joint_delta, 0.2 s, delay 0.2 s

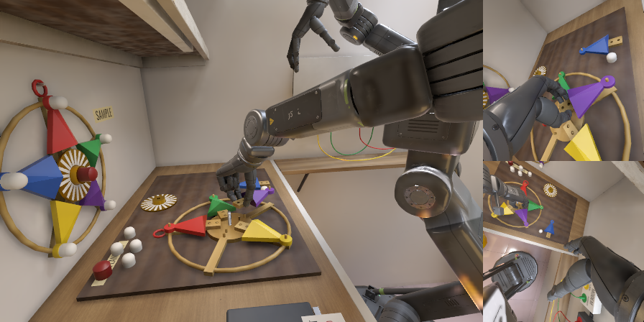R joints 125 -10 -70 76 -72 104 -119, 268 154 1271, -33 -24 -91, 78 48 -40, 96, tips 15 -12 123, 21 106 124, 4 106 125, -13 107 122, -28 104 102. L joints 79 116 -98 128 71 -35 16, 276 463 933, 0 0 -100, -100 5 0, 20, tips 15 -29 124, 24 -64 125, 6 -64 125, -10 -42 56, -22 -42 51. Torso joints 323. Base. Camera -117 823 1211, 69 -65 -31, -69 -72 -4

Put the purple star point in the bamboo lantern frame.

L493490458491449535532486t501486496i499508498m499508497r500501501l500500500 B500500500
